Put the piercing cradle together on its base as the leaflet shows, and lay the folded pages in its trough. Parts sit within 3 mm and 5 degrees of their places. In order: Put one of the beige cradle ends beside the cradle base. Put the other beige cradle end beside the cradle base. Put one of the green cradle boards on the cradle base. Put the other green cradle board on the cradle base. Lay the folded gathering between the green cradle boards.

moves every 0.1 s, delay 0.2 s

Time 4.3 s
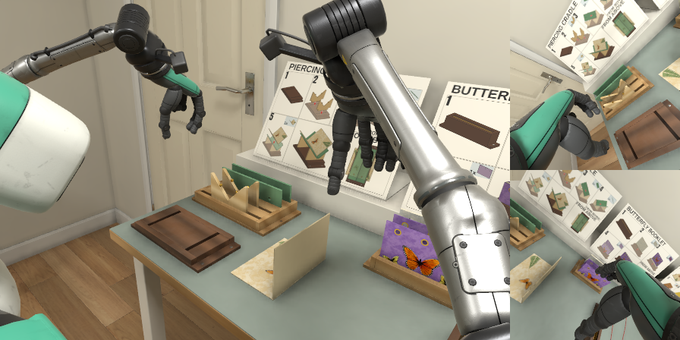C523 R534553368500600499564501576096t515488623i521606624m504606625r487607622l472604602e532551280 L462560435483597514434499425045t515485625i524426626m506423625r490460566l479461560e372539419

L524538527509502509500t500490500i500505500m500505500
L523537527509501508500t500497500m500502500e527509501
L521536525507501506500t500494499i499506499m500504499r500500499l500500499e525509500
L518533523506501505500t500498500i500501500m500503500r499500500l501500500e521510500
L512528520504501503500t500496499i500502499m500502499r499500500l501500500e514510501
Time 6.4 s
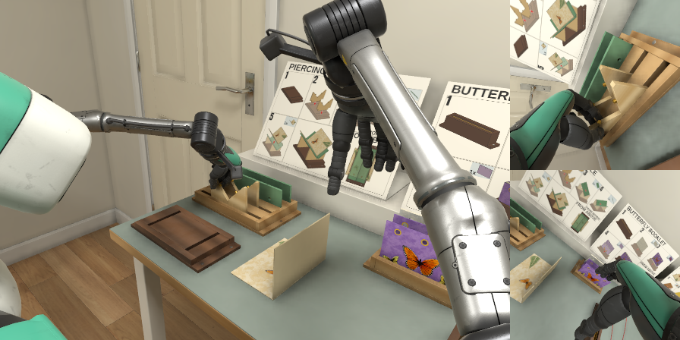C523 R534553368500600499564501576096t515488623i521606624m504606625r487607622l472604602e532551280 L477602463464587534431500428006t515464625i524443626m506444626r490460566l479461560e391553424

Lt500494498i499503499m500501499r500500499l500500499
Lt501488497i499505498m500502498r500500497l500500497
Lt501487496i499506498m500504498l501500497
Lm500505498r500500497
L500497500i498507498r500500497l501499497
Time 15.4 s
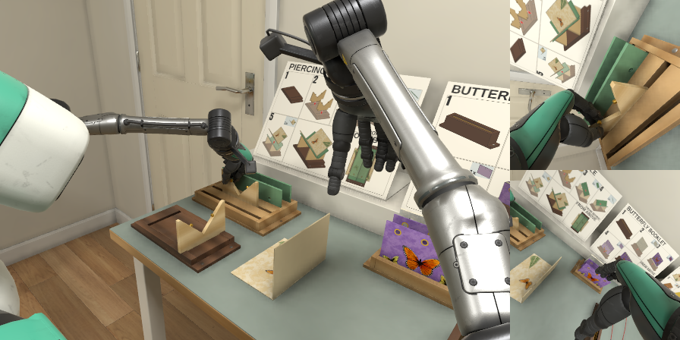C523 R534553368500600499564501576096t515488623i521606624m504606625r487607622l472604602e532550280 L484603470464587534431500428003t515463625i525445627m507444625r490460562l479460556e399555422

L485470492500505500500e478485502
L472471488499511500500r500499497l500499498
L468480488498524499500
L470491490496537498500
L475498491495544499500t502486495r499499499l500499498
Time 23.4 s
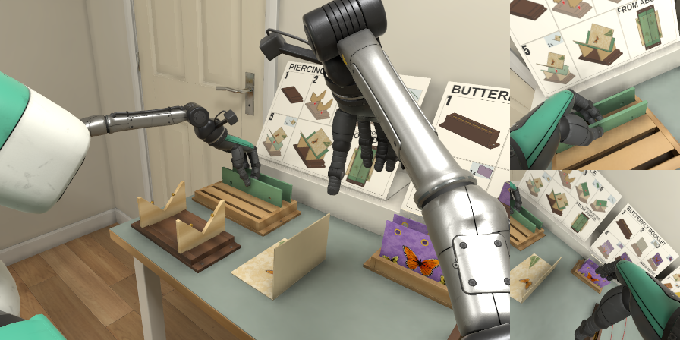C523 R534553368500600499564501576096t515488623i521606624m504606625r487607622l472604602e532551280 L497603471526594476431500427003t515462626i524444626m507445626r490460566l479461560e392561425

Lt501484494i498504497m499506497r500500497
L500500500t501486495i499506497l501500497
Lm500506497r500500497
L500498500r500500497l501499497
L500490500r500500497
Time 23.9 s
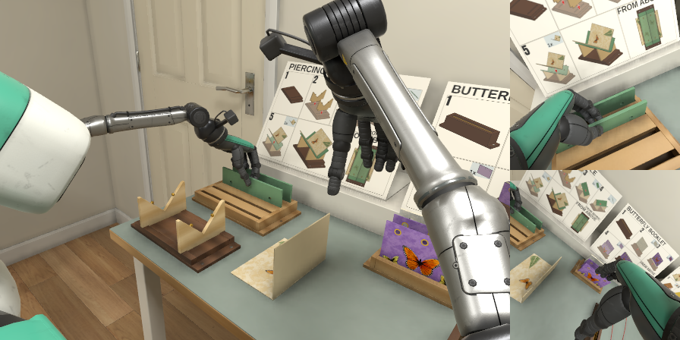C523 R534553368500600499564501576096t515488623i521606624m504606625r487607622l472604602e532551280 L497603471525594476431500427001t515461625i524444625m506444625r490460563l479461557e392561425

L500479499
L497467497i498506498r500500497l500500498
L493458493498500502500e499480495
L484457485493500507500
L476462476487501513500r499499498l500499498
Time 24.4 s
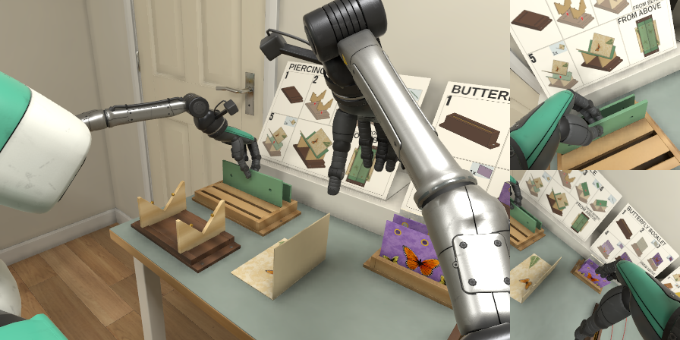C523 R534553368500600499564501576096t515488623i521606624m504606625r487607622l472604602e532551280 L496593470525594476431500427002t515461625i524444625m507444625r491460559l479460554e392556424

L470474469482501518500
L466486464478500521500
L464498463477500522500r500498499l500499499e505493496
L465509464479501521500e500498500
L469518469482501518500e493506503
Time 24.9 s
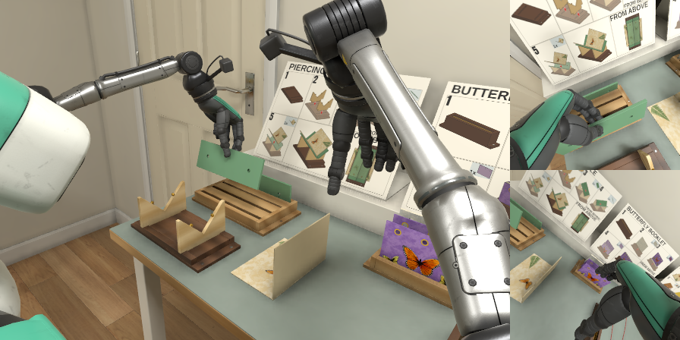C523 R534553368500600499564501576096t515488623i521606624m504606625r487607622l472604602e532551280 L483579456503588452436465432002t515461625i524444625m507444625r490459557l479459551e393549422

L474525475486501514500e490509506
L483527483491501509500
L490525489495500505500
L494520494
L497514498
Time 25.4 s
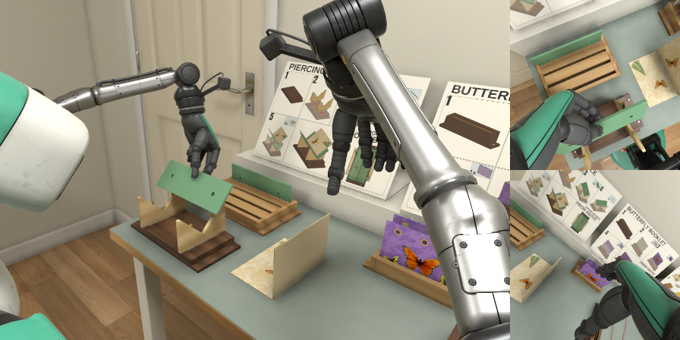C523 R534553368500600499564501576096t515488623i521606624m504606625r487607622l472604602e532550280 L467589439480567429451430448002t515461625i524444625m507444625r490458556l478458551e388553424

L499507499
hold
L500500500
hold
hold
L500502500500501500500
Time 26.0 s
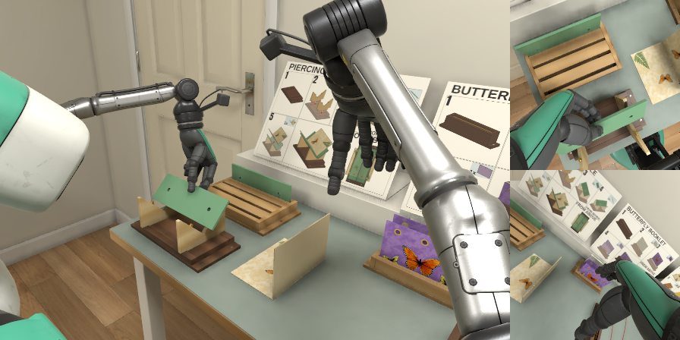C523 R534553368500600499564501576096t515488623i521606624m504606625r487607622l472604602e532550280 L466594438479566428451429449002t515461625i524444625m507444625r490458556l478458551e387554425

L500504499501502500500
L501504500
L501502501
L501502501
L502503501
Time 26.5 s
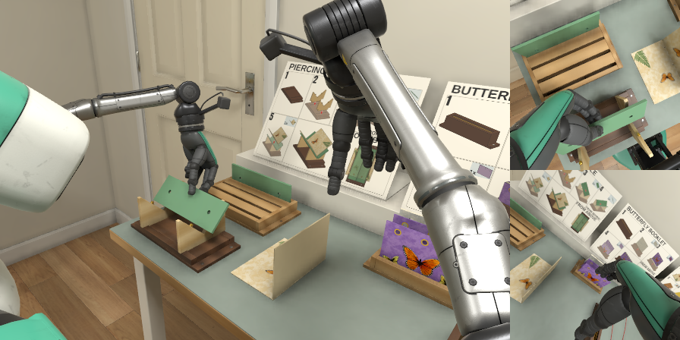C523 R534553368500600499564501576096t515488623i521606624m504606625r487607622l472604602e532550280 L466596438478567429451430449002t515461625i524444625m507444625r490458556l478458551e387555425

L502503502
L501503501
L501502501
L501501501
hold
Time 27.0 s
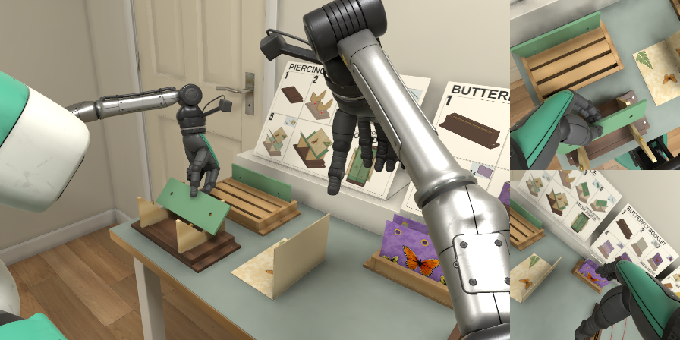C523 R534553368500600499564501576096t515488623i521606624m504606625r487607622l472604602e532550280 L467598439478567429451430449002t515461625i524444625m507444625r490458556l478458551e388556425

hold
Lt501491497i499504498m499504498
Lt500497499i500501499m500501499
L500499501t500501500i500499500m500499500
Lt500501500i500499500m500499500
L501499500t500502500i500498500m500498500
Lt500502500i500497500m500497500
Lt500507499i500494500m500494500r500501502l500501501
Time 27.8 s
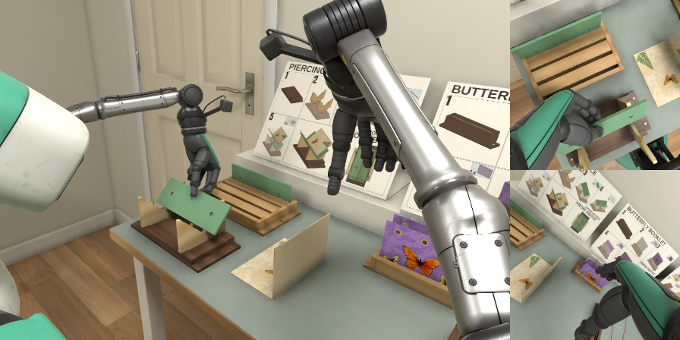C523 R534553368500600499564501576096t515488623i521606624m504606625r487607622l472604602e532550280 L467598440478567429451430449005t515463625i524443625m506443625r490458556l478458551e389556425

Lt500505499i500497500m500497500r500501504l500502504
Lm500498500l500501503
L500496503r500501506l501501505
L502490509r500501505
L509484516502500500500r500501505l500500503
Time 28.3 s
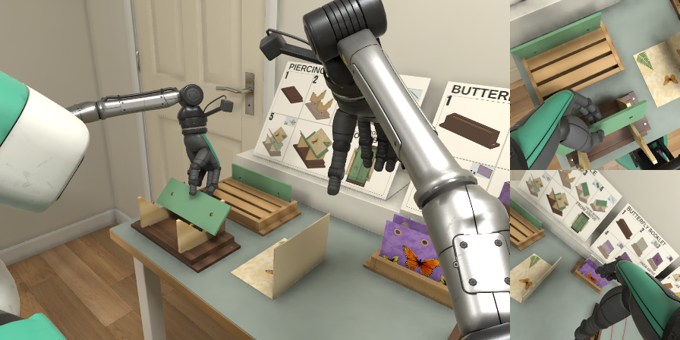C523 R534553368500600499564501576096t515488623i521606624m504606625r487607622l472604602e532550280 L468598440478567429451430449015t514468624i524438625m506438625r490459559l478460554e389556425

L520480522506501500500r500500502l500500502
L531480525514504499500r500500502l500500502
L539484525526507498500
L543489524536509498500e533483476
L542494523540510498500l501501501e518484483
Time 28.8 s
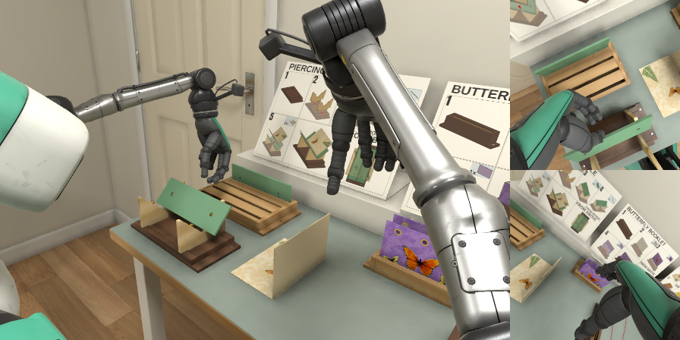C523 R534553368500600499564501576096t515488623i521606624m504606625r487607622l472604602e532550280 L478589452476577440448438441016t515469624i524438625m506438625r490460566l478460559e410552417

L539498523540510498500
L538502523537510497500
L534505522530508497500
L527509519521505498500
L520511516513503499500
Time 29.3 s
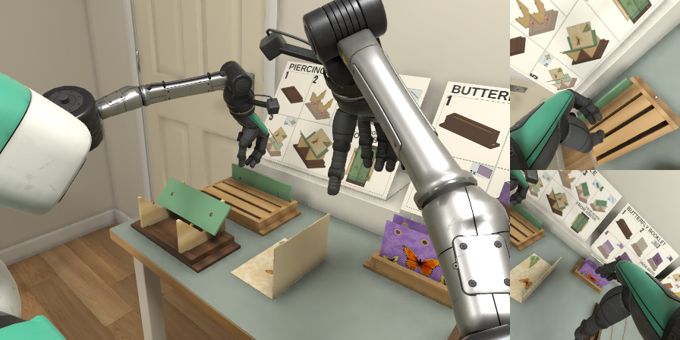C523 R534553368500600499564501576096t515488623i521606624m504606625r487607622l472604602e532551280 L499588467474596507434487426016t515469624i524438625m506438625r490460566l479461560e419549410

L511511511506502499500
L505509507
hold
L500501500501500500500
hold
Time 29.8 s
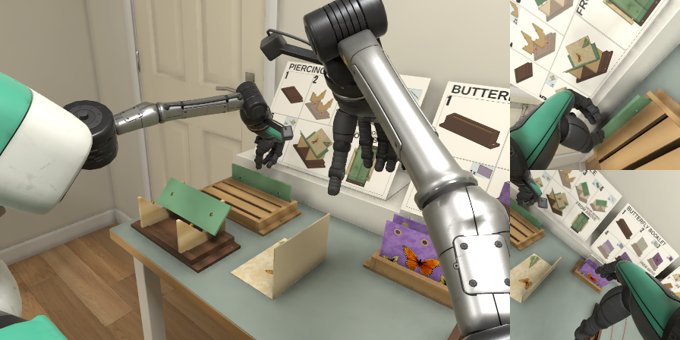C523 R534553368500600499564501576096t515488623i521606624m504606625r487607622l472604602e532551280 L506594474476594523431500427016t515469624i524438625m506438625r490460566l479461560e425554407

hold
L499507502
L497515504
L496519505
L495517505t500498500i500502500m500503500
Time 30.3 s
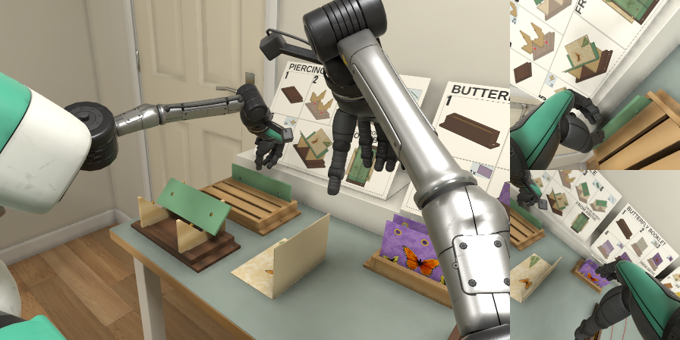C523 R534553368500600499564501576096t515488623i521606624m504606625r487607622l472604602e532551280 L506596475475594523431500427016t515469624i524438625m506438625r490460566l479461560e424555408

L496514504t500496500i500504500m500505500
L497510502m500505500e497500502
L499505501t500496500i500504500m500505500
L500500501t500497500i500504500m500505500
Lt500497500i500504500m500505500
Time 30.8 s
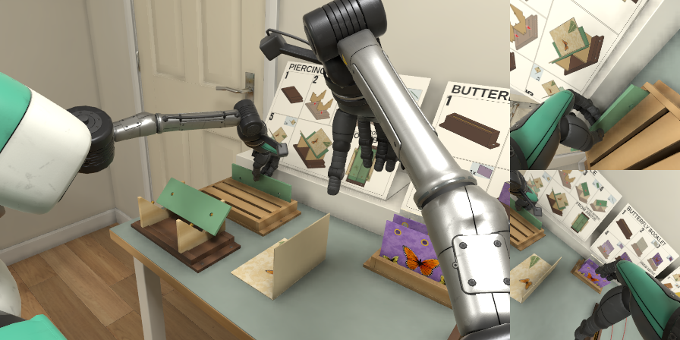C523 R534553368500600499564501576096t515488623i521606624m504606625r487607622l472604602e532550280 L504604477476594523431500427008t515465624i524442625m506443625r490460566l479461560e422556410

Lt500501500i500505500m500500499
L500500500t500499500i500501500m500502499
Lt501494498i499501499m500503498r500500499l500500499
Lt501489497i499503498m499506498r500500497l500500498
Lt502487496i499504498l501500497
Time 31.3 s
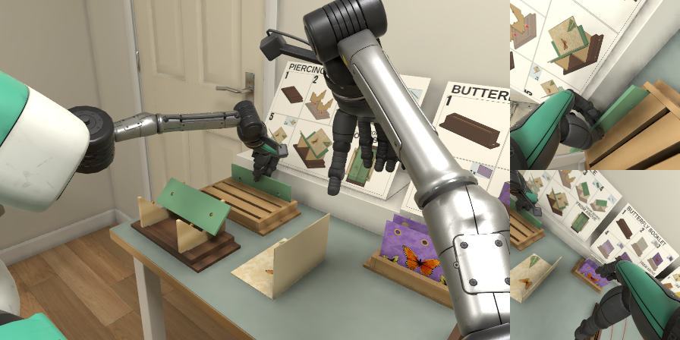C523 R534553368500600499564501576096t515488623i521606624m504606625r487607622l472604602e532550280 L504604477476594523431500427004t515465625i524446626m507446625r490460566l479461560e423557410

L500498500t501489496r500500497
L499488500m500506497r500500497l501500497
L499476499r500500497
L496462496r500500497l500500498
L492453491r500500497l500500498
